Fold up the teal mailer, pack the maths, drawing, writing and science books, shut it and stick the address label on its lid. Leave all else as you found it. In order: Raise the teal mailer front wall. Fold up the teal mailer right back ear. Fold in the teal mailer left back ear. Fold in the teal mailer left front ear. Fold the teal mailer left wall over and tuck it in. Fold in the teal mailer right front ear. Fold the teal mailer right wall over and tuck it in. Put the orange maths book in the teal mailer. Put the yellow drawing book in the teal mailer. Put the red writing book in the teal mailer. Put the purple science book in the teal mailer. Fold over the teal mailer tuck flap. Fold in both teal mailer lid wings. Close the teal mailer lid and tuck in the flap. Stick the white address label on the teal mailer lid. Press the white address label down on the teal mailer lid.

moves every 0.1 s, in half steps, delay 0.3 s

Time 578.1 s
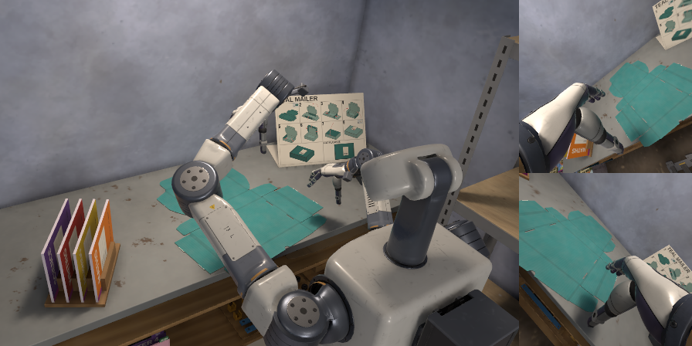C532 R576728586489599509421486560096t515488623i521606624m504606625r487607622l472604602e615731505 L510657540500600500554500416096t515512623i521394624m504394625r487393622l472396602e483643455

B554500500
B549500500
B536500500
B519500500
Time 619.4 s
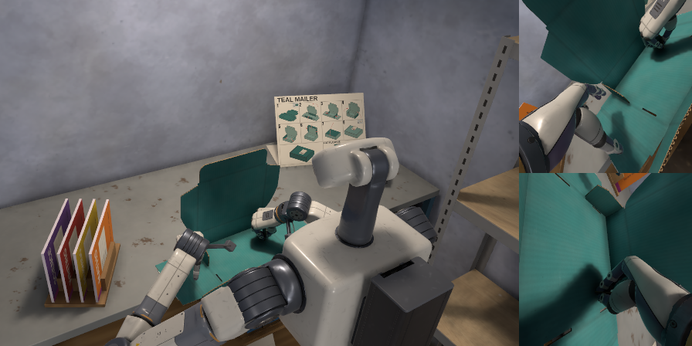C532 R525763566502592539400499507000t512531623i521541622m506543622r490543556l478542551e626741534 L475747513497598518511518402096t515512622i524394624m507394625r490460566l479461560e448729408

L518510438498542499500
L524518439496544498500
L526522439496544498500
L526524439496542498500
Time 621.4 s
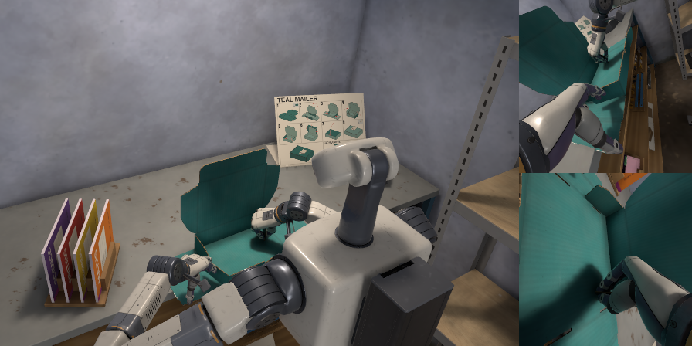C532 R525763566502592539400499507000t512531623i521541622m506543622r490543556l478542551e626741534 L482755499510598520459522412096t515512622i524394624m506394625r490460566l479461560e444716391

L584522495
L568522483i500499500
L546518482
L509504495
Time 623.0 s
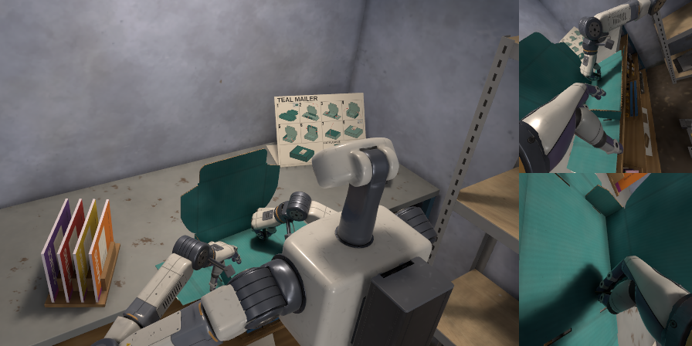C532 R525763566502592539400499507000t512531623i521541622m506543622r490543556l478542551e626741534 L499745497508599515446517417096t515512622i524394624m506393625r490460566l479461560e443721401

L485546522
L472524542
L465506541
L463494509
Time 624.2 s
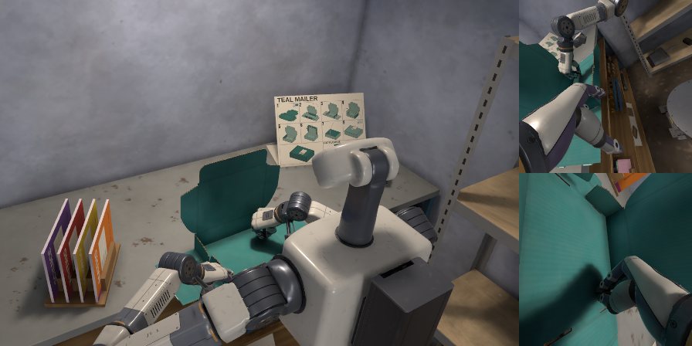C532 R525763566502592539400499507000t512531623i521541622m506543622r490543556l478542551e626741534 L493754486507599508433510427096t515512622i524394624m506394625r490460566l479461560e442712390

hold
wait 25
Le510518498
Le520538494
Le529552494
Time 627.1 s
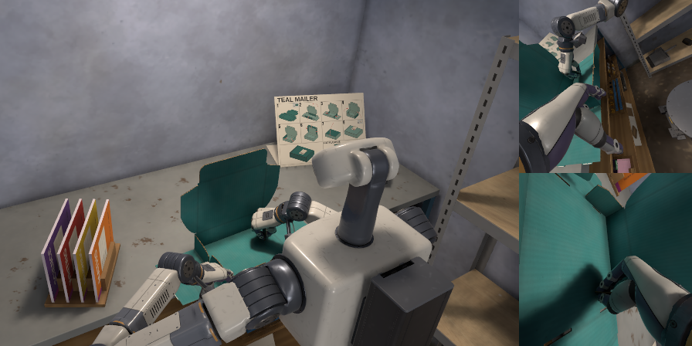C532 R525764566502592539400499507000t512531623i521541622m506543622r490543556l478542551e626741534 L493754485507599508433510427096t515512622i524394624m506394625r490460566l479461560e442711390

Le533558496
Le538562500
Le537558502
hold
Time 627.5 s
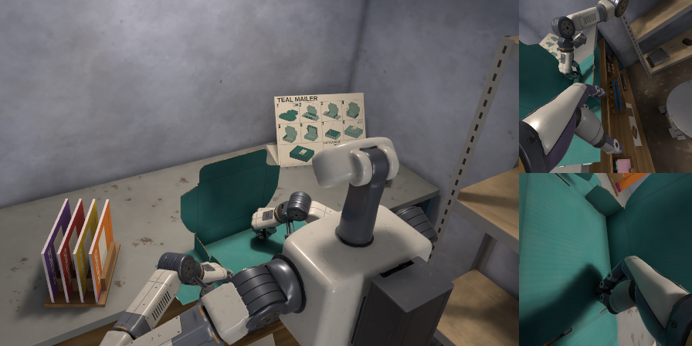C532 R525763566502592539400499507000t512531623i521541622m506543622r490543556l478542551e626741534 L493754485507599508433511427096t515512622i524394624m506394625r490460566l479461560e445717389

hold
hold
hold
hold
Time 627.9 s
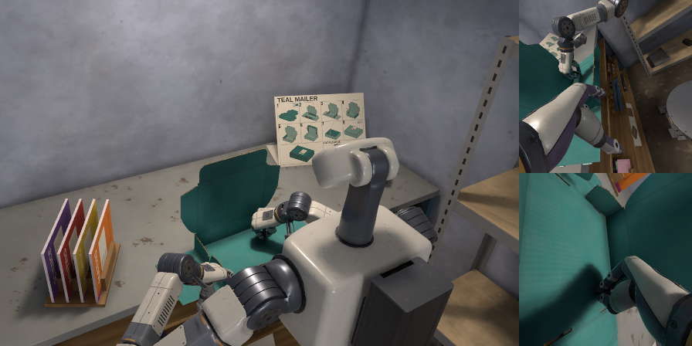C532 R525764566502592539400499507000t512531623i521541622m506543622r490543556l478542551e626741534 L493754485507599508433511427096t515512622i524394624m506394625r490460566l479461560e452727389

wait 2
L485506499506496496500
L469512494512490493500
L451520486519484489500e517466422
L440522483525482485500e527464415
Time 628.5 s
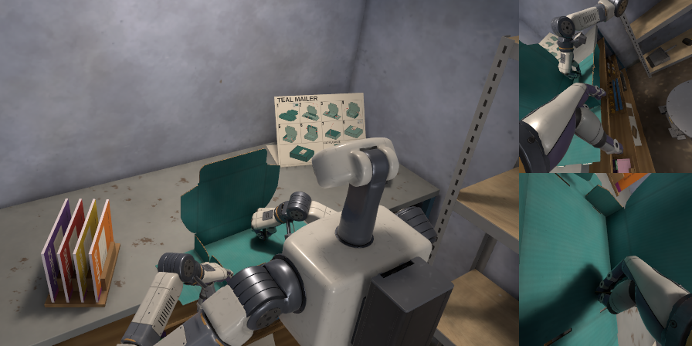C532 R525764566502592539400499507000t512531623i521541622m506543622r490543556l478542551e626741534 L493754485507599508433511427096t515512622i524394624m506394625r490460566l479461560e451727390

L431524483527480484500e539472417
L428526484528478482500e551492429
L428528484528476482500e567522443
L429528482527476484500e579546458
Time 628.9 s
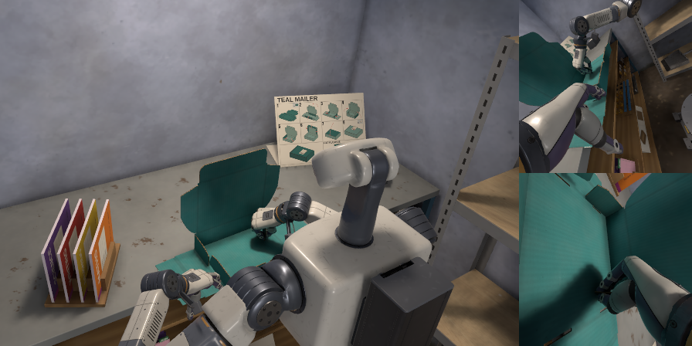C532 R525763566502592539400499507000t512531623i521541622m506543622r490543556l478542551e626742534 L484757483514596523442526423096t515512622i524394624m506394625r490460566l479461560e454722377

L429526482529478485500e586558472
L431528483529478485500
L434534485529478485500
L443544489529480485500
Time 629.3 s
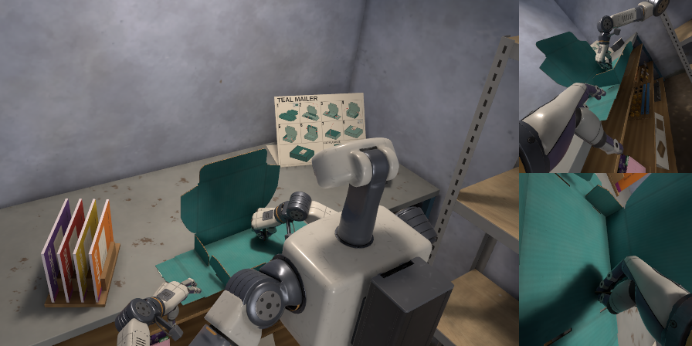C532 R525763566502592539400499507000t512531623i521541622m506543622r490543556l478542551e626742534 L470762480519588543459547422096t515512622i524394624m506394625r490460566l479461560e466724365

L461564499532486484500
L480584506535492486500
L496592514534498489500
L508590517530500492500
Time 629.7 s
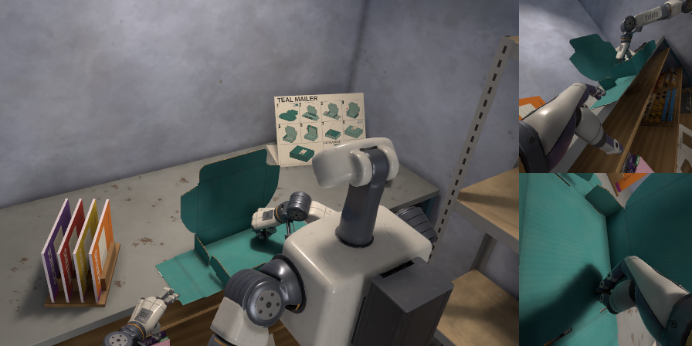C532 R525764566502592539400499507000t512531623i521541622m506543622r490543556l478542551e626741534 L458768477521575563475567430096t515512622i524394624m506394625r490460566l479461560e483737365

L521568525518500495500e525536551
L537542530
L542516533500500500500
L541500530
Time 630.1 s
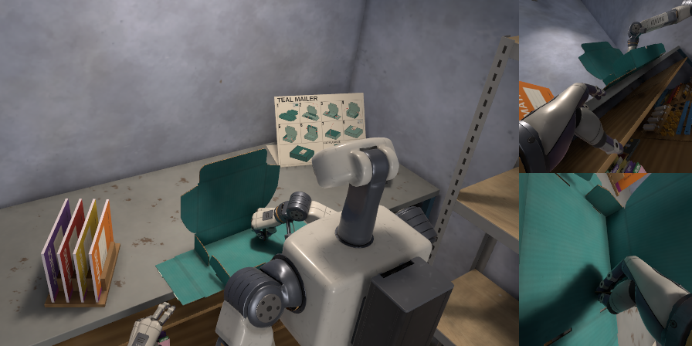C532 R525764566502592539400499507000t512531623i521541622m506543622r490543556l478542551e626741534 L457785480525557579482582446096t515512622i524394624m506394625r490460566l479461560e494751378

L527480522
L512462512497500501500
L501442503490500502500
L498434499482500505500e469464448
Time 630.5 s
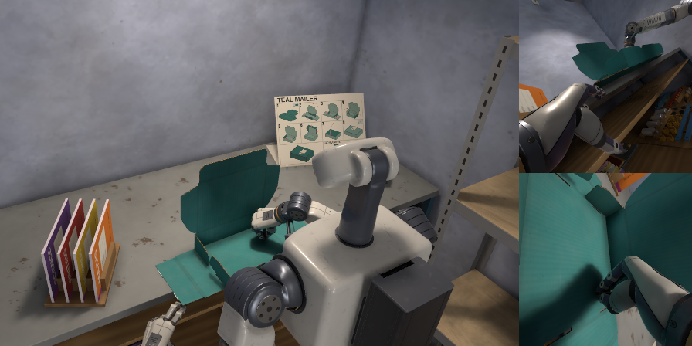C532 R525764566502592539400499507000t512531623i521541622m506543622r490543556l478542551e626742534 L465787486525556579483583447096t515512622i524394624m506394625r490460566l479461560e499755382

L498452499485500504500m501499500
L500480500
hold
Lm500498499
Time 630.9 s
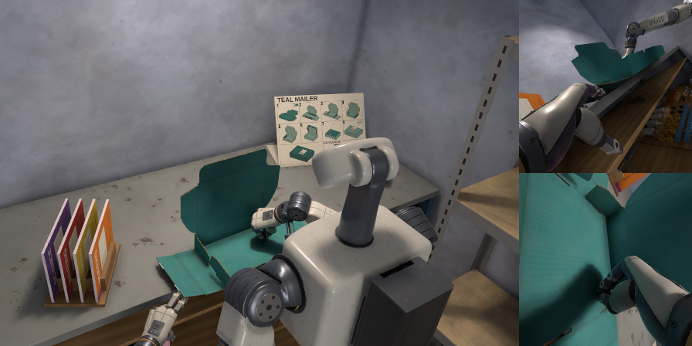C532 R525763566502592539400499507000t512531623i521541622m506543622r490543556l478542551e626742534 L466776486523562575481578441096t515512622i524394624m506395626r490460566l479461560e497751376

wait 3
L499498502m500498500
hold
Lm500498500
hold
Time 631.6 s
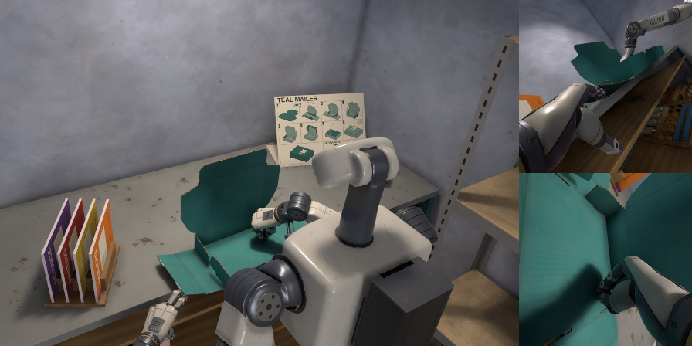C532 R525764566502592539400499507000t512531623i521541622m506543622r490543556l478542551e626741534 L466775485523563574481578440096t515512622i524394624m506394625r490460566l479461560e495749374

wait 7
L501468507487506505500t500488502i500509502m500505500
L506432511474512508500i500509501
L515406520470516512500i500507501m500504500
L526404530471514511500t500494501i500504500m500504500e382420484
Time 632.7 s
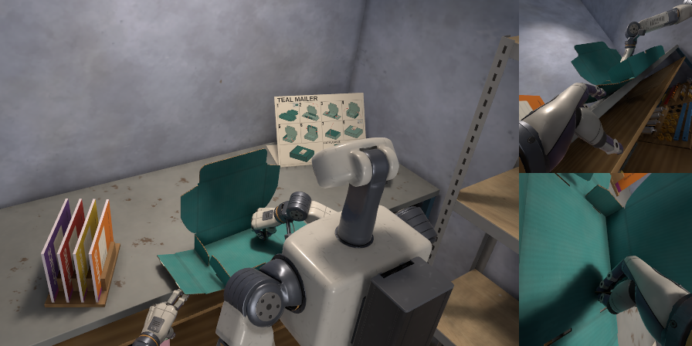C532 R525764566502592539400499507000t512531623i521541622m506543622r490543556l478542551e626741534 L466775485523563574481578440096t515512622i524394624m506393625r490460566l479461560e495749374

L531406552473514510500t500495500i500505500m500504500e370420514
L534414569475516510500m500504500
L538426580477516511500t500497500i500504500m500504500e389460585
L542438584477514511500t500496500i500505500m500504499e422496609
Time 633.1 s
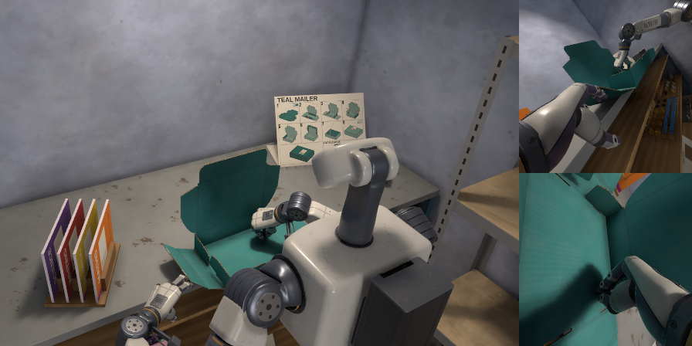C532 R525764566502592539400499507000t512531623i521541622m506543622r490543556l478542551e626741534 L469760488524576560470564430082t515500625i524404626m506402626r490460566l479461560e477737369

L548454591482514509500i500505500m500504499e454526626
L549470594489514506500t500497500i500504500m500505500
L540488585492516503500t500497500i500504500m500505500
L527500574494518504500t500497500i500504500m500505500
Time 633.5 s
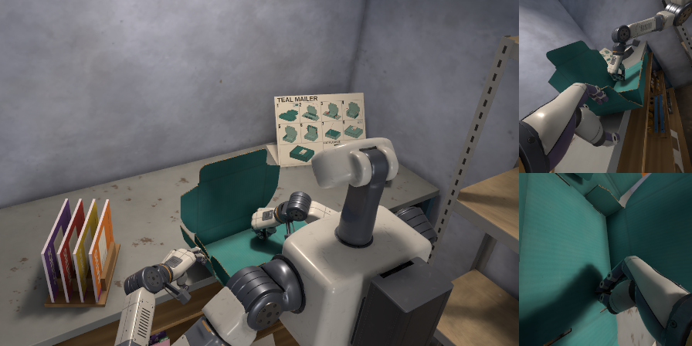C532 R525764566502592539400499507000t512531623i521541622m506543622r490543556l478542551e626742534 L476745501523587544458549424070t515495625i524411626m506408626r490460566l479461560e456728383

L514508569494518504500t500497500i500505500m500505500
L513516566496518505500t500496500i500504500m500505500
L515526558495518506500t500496500i500504501m500505500
L516532550496518509500t500496500i500503501m500505500
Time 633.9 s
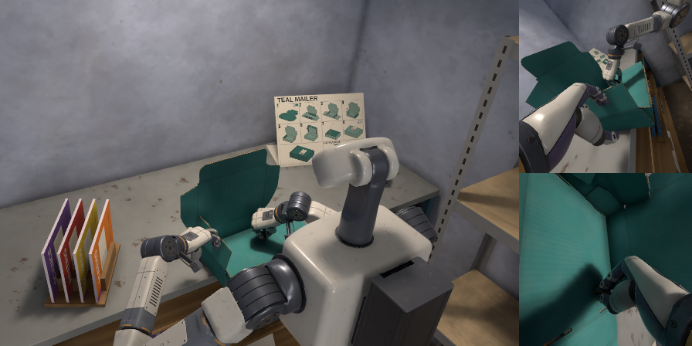C532 R525763566502592539400499507000t512531623i521541622m506543622r490543556l478542551e626741534 L484742516524590535448543426057t515491625i523423625m506415625r490460566l479461560e452734406

L514536542492514516500t500496500i500502501m500505500
L510540536487510523500t500495500i500503500m500505500
L505546531482506529500t500495500i500503501m500505501
L498550528479504530500t500499500i500503501m500504501
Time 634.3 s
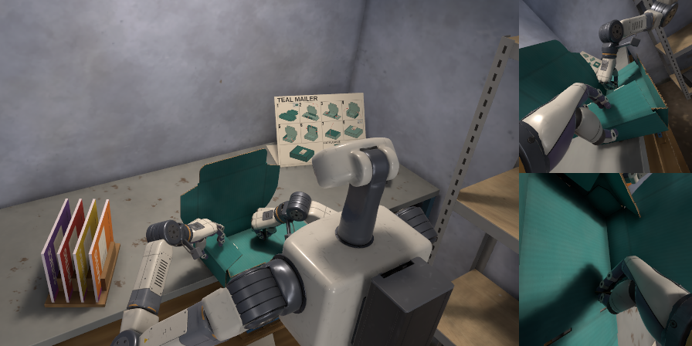C532 R525763566502592539400499507000t512531623i521541622m506543622r490543556l478542551e626741534 L488745526525592529437538432044t515486625i523432625m506421625r490460566l479461560e452735422

L493548525478504532500i500503501m500505500
L489544524478504532500i500501500m500506500
L486538520480504533500m500506499
L485534517481504531500m500506500
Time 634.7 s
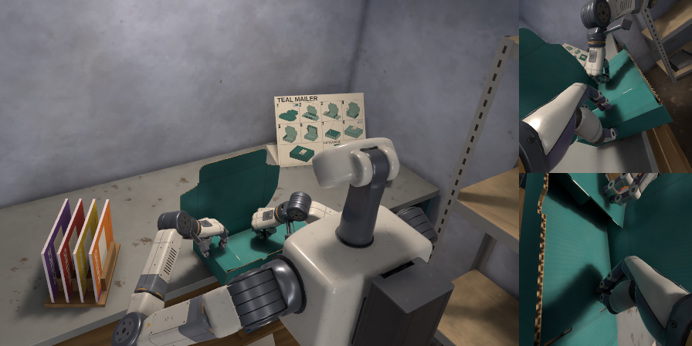C532 R525763566502592539400499507000t512531623i521541622m506543622r490543556l478542551e626741534 L488751531510598518428520433039t515486625i524436626m506428626r490460566l479461560e452733433

L488530512481504531500m500506500
L492526507483502532500t501490499i499506499m500503499
L495524502482502529500r500500499l500500499
L493520501482502525500t500491499i499506499m500503499r500500498l500500498
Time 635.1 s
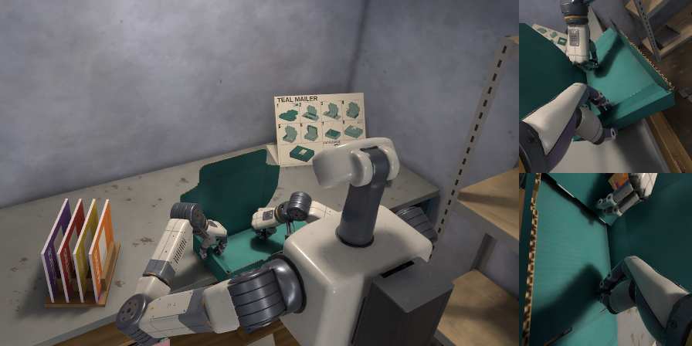C532 R526764566502592539400499507000t512531623i521541622m506543622r490543556l478542551e626741534 L486758534489599505425495434034t515484625i524436626m506435625r490460566l479461560e452730443

L495514502483502523500t500492499i500505499m500503499
L495510502484500521500t500492499i500505499m500504499r500499498l501500498
L495506502489498515500t500492499i500506499m500504499r500499498
L492504503t500491498m500504499
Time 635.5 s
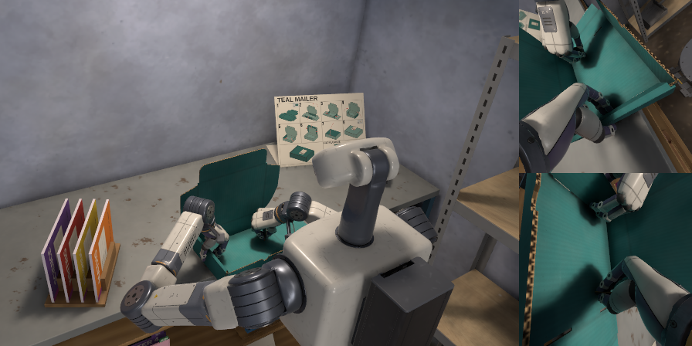C532 R525763566502592539400499507000t512531623i521541622m506543622r490543556l478542551e626741534 L484762534470595494427473438022t516477624i523441625m506438624r490460565l478461559e454726450

L492502503t500490498i499507498m500504499l500499499
L491500500t500490498i498508498m500505499r500500499
L491494500t499491498i498509497m500506498
L492490498t499491498i498511496m499507497r500500499l500500499
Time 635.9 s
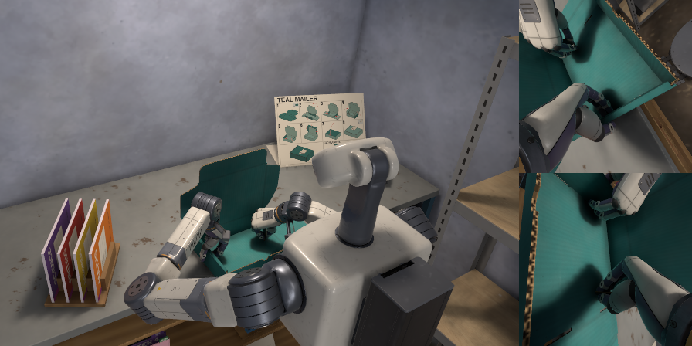C532 R525764566502592539400499507000t512531623i521541622m506543622r490543556l478542551e626741534 L483762534461591487430461439015t516472623i524443625m506442624r490459563l479461557e454725454

L492488498t500491498i498513495m499509496r500500499
L490490498t500491498i497513495m499510496
Lt500490498i496514495r500500499
Lt501489497m499511495l500500499
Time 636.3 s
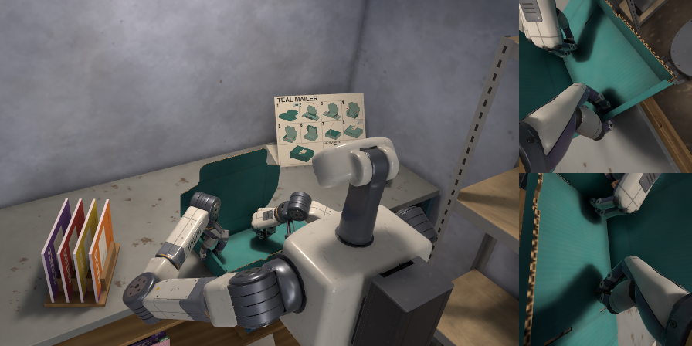C532 R525763566502592539400499507000t512531623i521541622m506543622r490543556l478542551e626741534 L482761533461591487430462440008t516467623i524444626m506443624r490459562l479460556e454724453

Lt501488496i497515494
Lm499512493r500499499
Lt501487495i497516493m500513493
R505516509496496498500t504521493i498493496m499492495 L493502501507502499500t501486495
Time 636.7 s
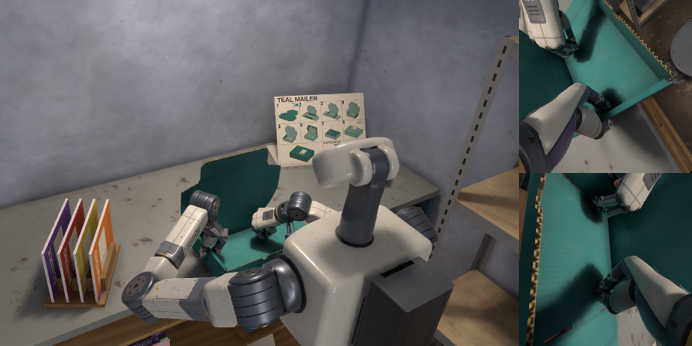C532 R525763566501592539400499506000t512531623i521541622m506543622r490543556l478542551e626741534 L481760533461591487430462440007t515466623i523444626m506443625r490459561l478460555e453724453

R510498520496486498500t500501500i500500501m500499500 L490504507521506497500t501485494i497517492m500514493r500500499
R509488524496476498500t500498500i501502500m500502500 L490506507536510495500t502483494l501499499
R502484519498468499500t500497500i502507502m500504500 L496504503540510495500t502478492i497516493m498514493
R496484505502462501500t501493499i502515501m500519502r500499502l500499501 L502504496543510494500t503475491i495515494m497512494
R492484498504460502500t502480500i502526503m500533502r500497503l500500503 L503502495541512493500t503473489i494515494m497512494r499500499
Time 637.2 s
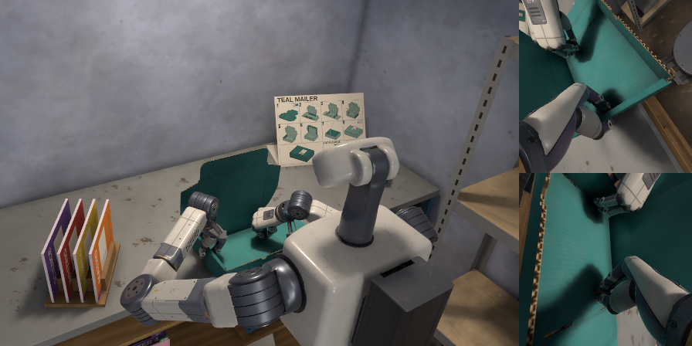C532 R526763566501592538400500502000t512529624i521541622m506544623r490543556l478542551e627740535 L481760534462592493428466439006t515467623i523447625m507446624r490458560l478460554e452725450

R482484496506458501500t503467499i504539502m500532502r500498506l500499504 L501504494541514493500t503471488l500500499
R462488496508458502500t503471500i501539502m500537500r500499504 L500502496540514495500t504470488i496516493m502511494r500500499
R451490497507462503500t501479499i499536499m500531501l501498504 L500504496542514495500t504468487i496516492
R448490502507468503500t502491499m500522500r500500502 L498506495542516495500t504467486i495517492m503511493
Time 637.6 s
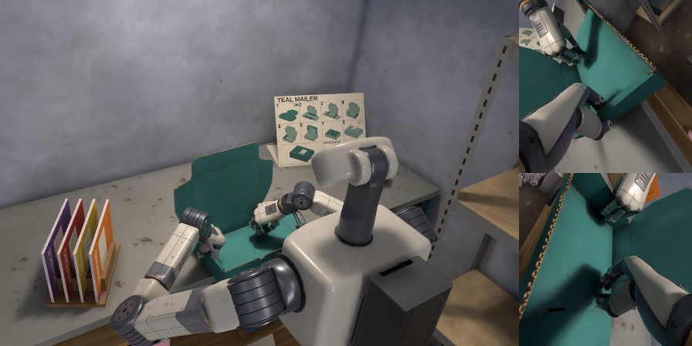C532 R525760568491592538402500479025t513519623i523556624m506563625r490541558l478541552e629735540 L480761535467592521423487438004t514469624i523450625m503450623r490458559l479459553e450729437

R453492507507476503500t500497500i499510498r500500502l501499503 L499508493540518495500
R454492514506482505500r500500502 L501512494540520495500t503466485i495518491m502513492
R455496521506490505500t499501500r500500502l500500502 L500520496533516496500t502465484i495519490m500514491r500500499
R458498529506496505500r500500502 L499534497
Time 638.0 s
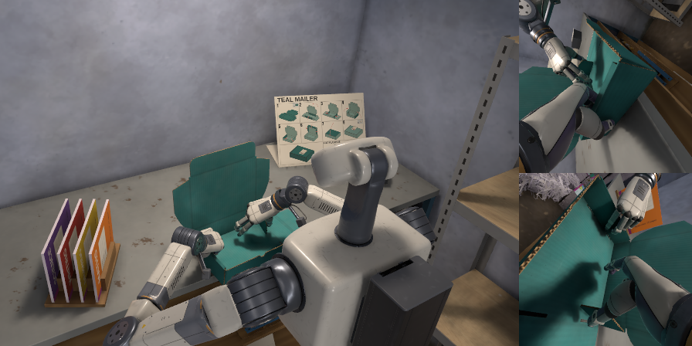C532 R517757568480590539411500454096t516487623i524604625m506604626r490540562l478539557e623732543 L481761535473584548417505444003t516468624i523450625m502450623r490457558l479459552e449732423

R467504524505500503500t498501501 L500548500t501463482i494519490l500499499
R481504513504500502500 L502562501t503462481
R502504492t498501500 L503572499t503461480m498515491
R524504472 L503578499
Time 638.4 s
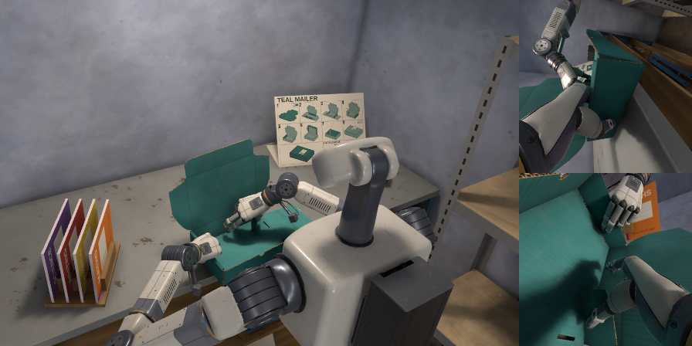C532 R508756571474587541415500447096t516487622i524606624m506606626r490540565l478539560e615731545 L481760535481572567412518455003t517468624i524450625m507450623r490456557l479459552e449731415

R550504464498502499500 L504578500
R484506521498500499500 L496506509498500499500
hold
hold
